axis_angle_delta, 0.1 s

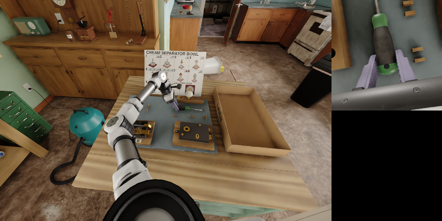R 801 -207 32, -28 -43 -85, -95 28 17, 32. Base. Camera 248 -17 614, 67 -14 -73, -21 -98 0

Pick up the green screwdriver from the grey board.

position: 0.0 0.0 1.2; rotation: -0.21 -0.98 0.00 2.5; gripper: 3.1
base: 0.0 0.0 0.0
